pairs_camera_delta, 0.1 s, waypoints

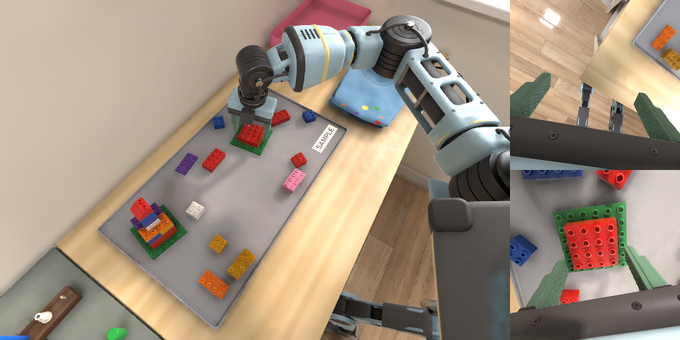R -12 -109 757, -5 50 86, 95 29 -12, 74. L -42 294 297, -4 51 86, 24 -83 50, 110. Base. Camera 1431, 4 -51 -86

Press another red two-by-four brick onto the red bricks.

R: position x=+51 y=-54 z=+3 rotation rx=+1.1 ry=-13.2 rz=-23.0 | L: position x=+1 y=-1 z=+1 | base forward=+0 left=+0 turn_left=+0.0
